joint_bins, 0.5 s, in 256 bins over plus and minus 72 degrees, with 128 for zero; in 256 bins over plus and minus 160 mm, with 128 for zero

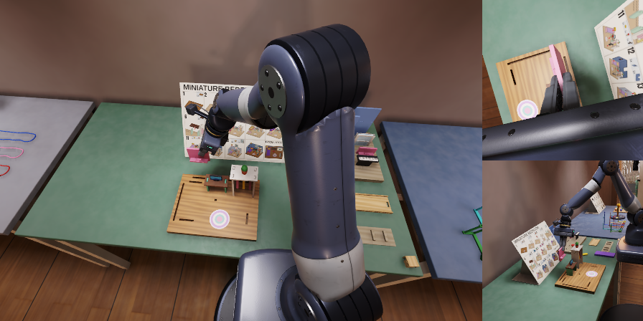R joints -31 39 90 33 43 98, 446 329 196, 0 43 -90, 100 0 0, 5. Torso joints 573. Base. Head 5 55. Camera 12 161 787, 57 5 -82, 10 -100 0

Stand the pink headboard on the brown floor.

120 146 130 145 109 114 0 128 128 128 128 128 128
